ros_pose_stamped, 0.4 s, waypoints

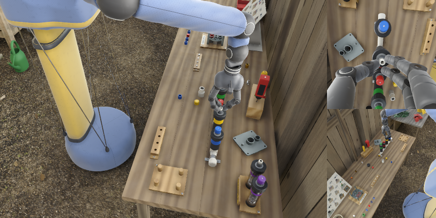R 830 -469 211, -6 -3 -100, -100 4 6, 6, tips 0 -15 176, 15 17 178, -15 10 177. Base. Camera 720 -1337 1019, -11 70 -70, 99 16 0
pose: {position: {x: 0.8300, y: -0.4695, z: 0.2110}, orientation: {x: 0.692, y: -0.721, z: -0.009, w: 0.030}}
gripper: {position: 0.0060}
thumb: {thumb_x: 0.0000, thumb_y: -0.0154, thumb_z: 0.1765}
index: {index_x: 0.0152, index_y: 0.0166, index_z: 0.1783}
middle: {middle_x: -0.0152, middle_y: 0.0097, middle_z: 0.1766}
base: {forward: 0.0000, left: 0.0000, turn_left: 0.000}

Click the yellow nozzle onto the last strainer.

pose: {position: {x: 0.8208, y: -0.4640, z: 0.2308}, orientation: {x: 0.692, y: -0.721, z: -0.009, w: 0.031}}
gripper: {position: 0.0392}
thumb: {thumb_x: 0.0000, thumb_y: -0.0319, thumb_z: 0.1766}
index: {index_x: 0.0152, index_y: 0.0307, index_z: 0.1784}
middle: {middle_x: -0.0152, middle_y: 0.0290, middle_z: 0.1776}
base: {forward: -0.0001, left: 0.0000, turn_left: -0.001}
